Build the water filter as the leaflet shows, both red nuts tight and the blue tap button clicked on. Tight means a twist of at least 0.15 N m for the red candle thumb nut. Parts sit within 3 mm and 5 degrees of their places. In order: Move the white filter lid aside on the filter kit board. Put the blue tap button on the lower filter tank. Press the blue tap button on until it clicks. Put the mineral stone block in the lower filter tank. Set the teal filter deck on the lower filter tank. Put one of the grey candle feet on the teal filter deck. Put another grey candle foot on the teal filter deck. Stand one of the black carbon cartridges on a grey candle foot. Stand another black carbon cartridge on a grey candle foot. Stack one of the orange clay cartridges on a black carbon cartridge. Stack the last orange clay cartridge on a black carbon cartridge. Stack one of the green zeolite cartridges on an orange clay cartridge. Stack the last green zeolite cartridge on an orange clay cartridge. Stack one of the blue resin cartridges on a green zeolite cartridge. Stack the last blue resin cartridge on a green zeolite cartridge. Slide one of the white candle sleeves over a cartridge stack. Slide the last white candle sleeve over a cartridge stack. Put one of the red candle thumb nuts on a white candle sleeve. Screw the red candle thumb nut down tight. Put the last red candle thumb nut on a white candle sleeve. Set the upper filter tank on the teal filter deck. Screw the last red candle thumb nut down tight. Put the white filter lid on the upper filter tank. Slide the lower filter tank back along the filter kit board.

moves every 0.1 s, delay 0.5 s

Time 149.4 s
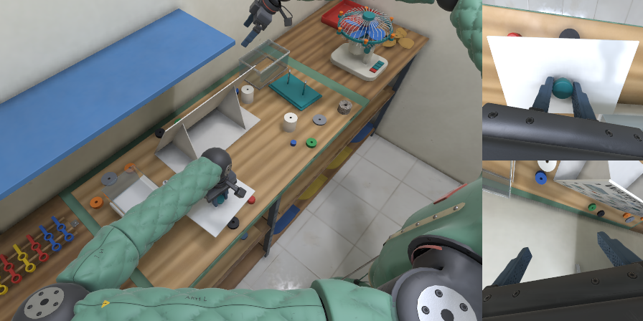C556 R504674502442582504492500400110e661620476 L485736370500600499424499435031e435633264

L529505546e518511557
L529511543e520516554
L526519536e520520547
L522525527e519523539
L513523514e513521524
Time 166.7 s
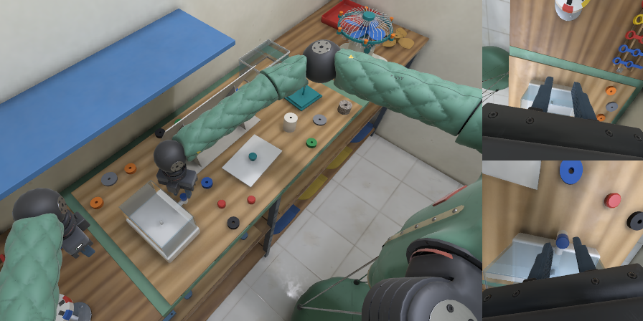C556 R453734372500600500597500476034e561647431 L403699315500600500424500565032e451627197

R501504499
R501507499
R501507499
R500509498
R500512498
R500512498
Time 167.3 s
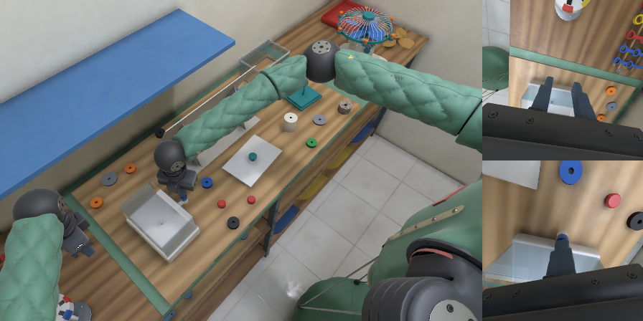C556 R453734372500600500597500476000e561647431 L403699314500600500424500565032e451627197

R500511498
R501507498
R501501499
R502496500499500501500
R502491500499500501535
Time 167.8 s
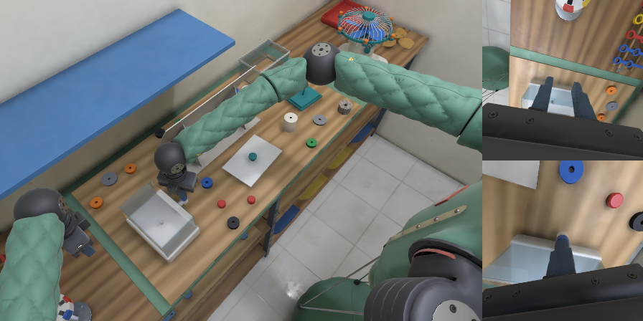C556 R453736371500600500597500475000e561648430 L404698315500600500424500566032e451627198

R503491500
hold
R503497500
hold
hold
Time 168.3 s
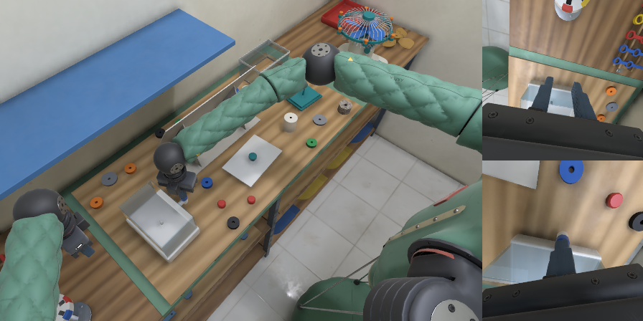C556 R453736371501600500597499476000e561648430 L403699315500600500424500565032e451627198

R501500500
R502503500
R502507500
R502509500
R502509500
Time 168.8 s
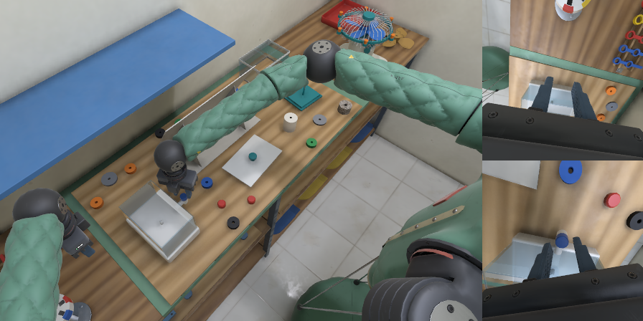C556 R453733372500600500597500476035e562647431 L404698314500600500424500565032e451627197

R501505500
R501501500
hold
hold
R502498500500500500497
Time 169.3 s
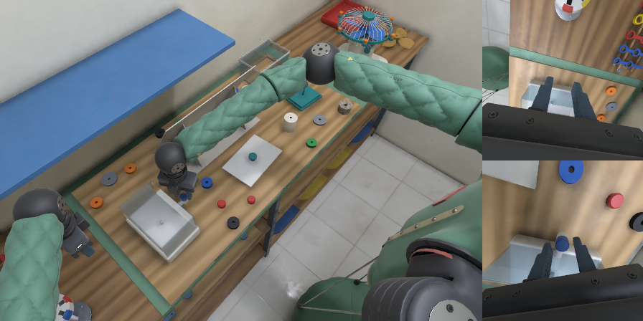C556 R453737372500600500597500476035e562649430 L403699314500600500424500565032e451627197

R502498500500500500496
hold
R501498500500500501497
hold
R502498500500500500497
hold
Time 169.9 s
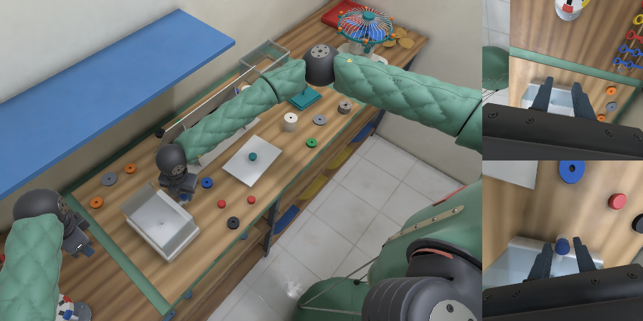C556 R453738372500600500597499476032e561650430 L403699314500600500424500565032e451627197

R501499499500500500497
hold
hold
R502498499
R502496499
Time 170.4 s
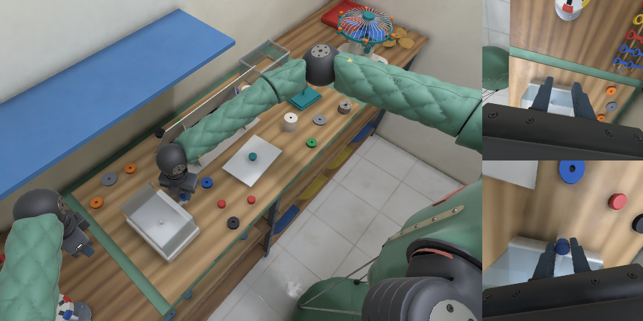C556 R453738372500600500597500476025e562650430 L403699315500600500424500565032e451627197

R502495499500500500496
R502495499500500500509
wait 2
R501497500
hold
R501497500
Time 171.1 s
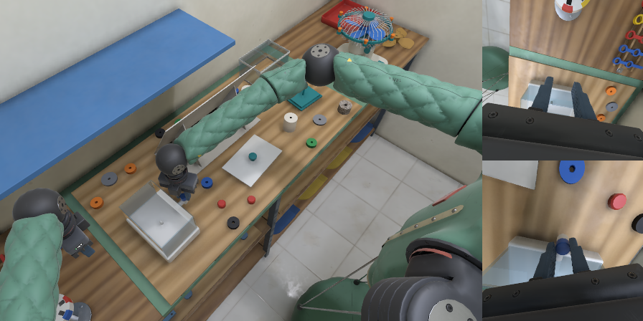C556 R453738372500600500597500475023e562649430 L403699315500600500424500565032e451627197

hold
hold
R501495500
R501493500
R501493500
R502495501500500500509
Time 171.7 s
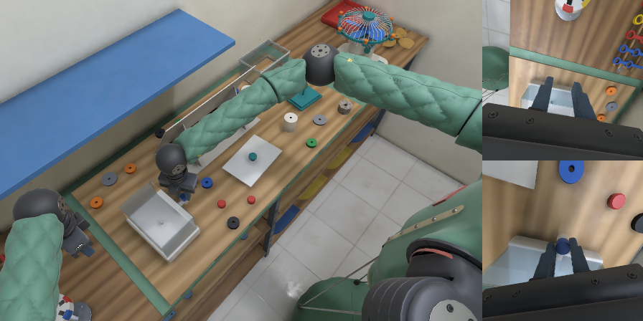C556 R453738372500600500597499476023e562649430 L403699314500600500424500565032e451627197

hold
hold
hold
hold
hold
R501497499500500501515
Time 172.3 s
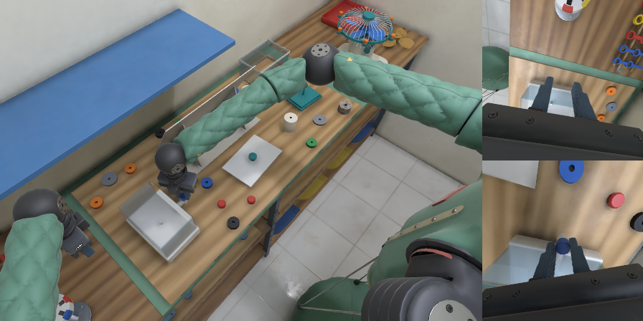C556 R453737372500600499597499476024e562649430 L403699314500600500424500565032e451627197

hold
hold
hold
R502496501500500500537
R503490501
R510484506
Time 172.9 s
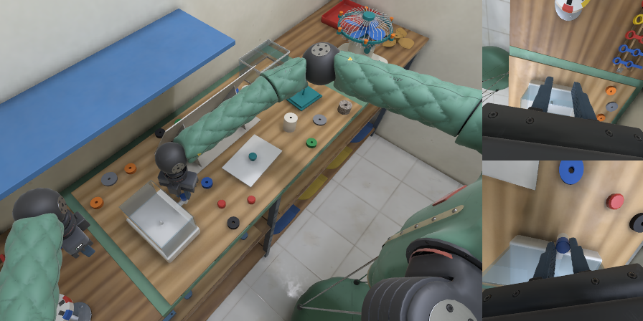C556 R453737372500600499597500476029e562649431 L403699315500600500424500565032e451627197

R523481515e511490514
R535482524e523488525
R542486529500499500500
R546491531500498500500
R547494532500498499500
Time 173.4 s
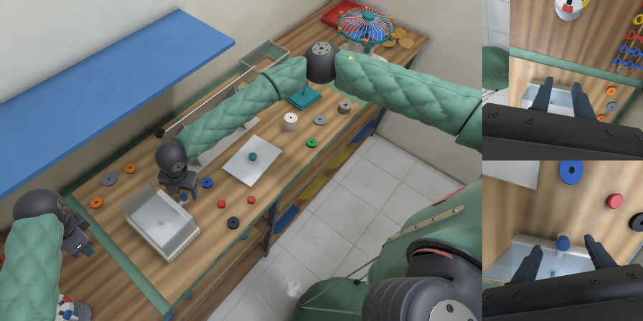C556 R453735372500600499597500476076e562648431 L403699315500600500424500565032e451627197

R547495532500498499500
R547496531500498499500
R547497531500498500500
R548497532500498500500
R548497532500498500500e542497521
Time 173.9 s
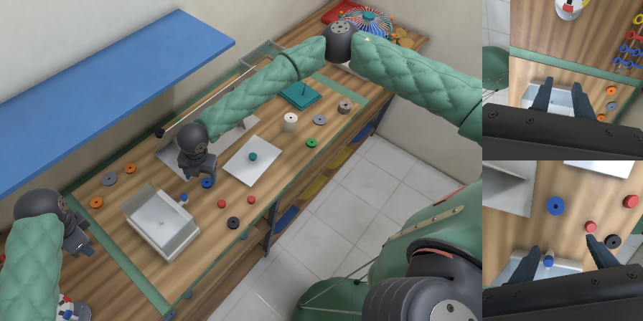C556 R470728384499600500597501477076e577641446 L404698315500600500424500565032e451627197

R549497532500497499500e542495519
R548497531500497499500e542494517
R548497531500497500500
R548497532500497500500
R547499531
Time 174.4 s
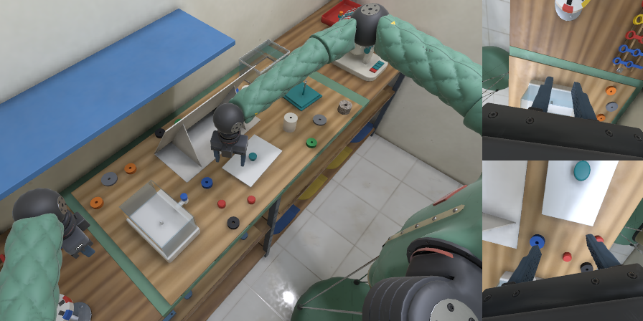C556 R494726401499600500598501480076e601638462 L403699314500600500424500565032e451627197

R548500532500498499500
R546500531500497500500e547497508
R547501532500497500500
R546501532500497499500
R546502533500497499500
